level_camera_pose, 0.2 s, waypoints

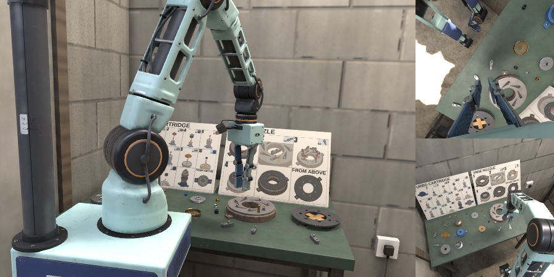R 117 299 958, 0 100 -1, -62 1 78, 21. Base. Camera 452, 1 17 98, 100 -4 0
R529575489500600499438501578021 B500500500

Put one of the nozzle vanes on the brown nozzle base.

R527586492501600500451500587021
